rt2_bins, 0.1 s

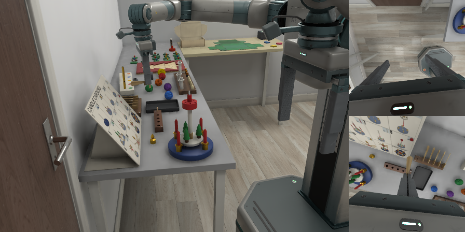R 631 -248 170, -3 0 -100, 2 -100 0, 2. L 414 441 260, 0 0 -100, 0 -100 0, 128. Base. Camera 766 892 541, -18 -89 -42, -97 22 -4

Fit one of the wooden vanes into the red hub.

0 125 145 135 129 127 134 254 128 128 128 128 128 128 0 128 128 128
